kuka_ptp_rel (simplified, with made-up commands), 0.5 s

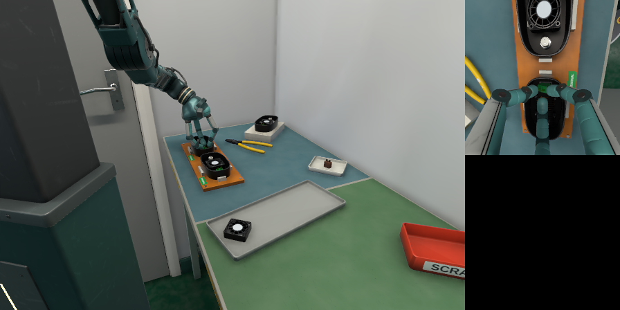R joints -12 24 49 -50 -89 -73, 470 -33 846, -6 -20 -98, -5 98 -20, 15, tips 0 -18 151, 15 9 151, -12 7 150. Torso joints 834. Base. Camera -333 -347 1210, 87 23 -43, 24 -97 -4

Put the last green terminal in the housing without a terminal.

PTP_REL {A1 3.33, A2 3.39, A3 -4.34, A4 4.85, A5 1.31, A6 -5.40}
GRIP(15.7)
